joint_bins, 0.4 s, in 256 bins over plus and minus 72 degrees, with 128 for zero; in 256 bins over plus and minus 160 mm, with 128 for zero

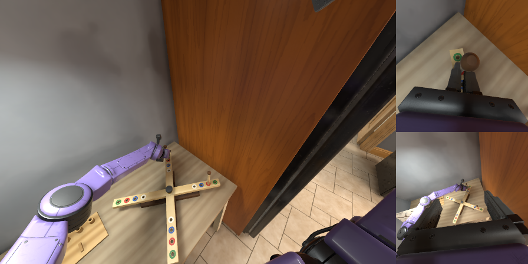R joints -20 124 -84 80 75 130 -22, 344 -276 1607, 67 42 -61, 43 -89 -15, 94. L joints 86 3 64 47 78 39 18, 720 -9 930, 53 -26 -81, -44 -90 0, 10. Torso joints 837. Base. Camera 132 -27 1564, 74 -24 -63, -31 -95 0

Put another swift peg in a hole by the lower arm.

128 128 128 128 128 128 128 255 124 126 128 123 129 126 126 1 128 128 128 128
